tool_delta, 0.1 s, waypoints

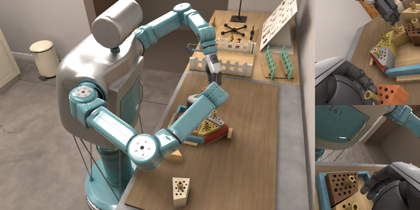R 97 718 782, -1 100 6, -28 -6 96, 33, tips 15 23 124, 24 70 126, 6 71 125. L 200 717 999, 0 100 0, -34 0 94, 8, tips 15 -36 124, 24 -59 125, 6 -58 125. Base. Camera 845, -4 63 77, 100 7 0

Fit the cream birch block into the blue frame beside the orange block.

R543432488502499524496t500501500i500499500m501498500 L536469487501501544492t501492498i499504498m501502498 B500499500
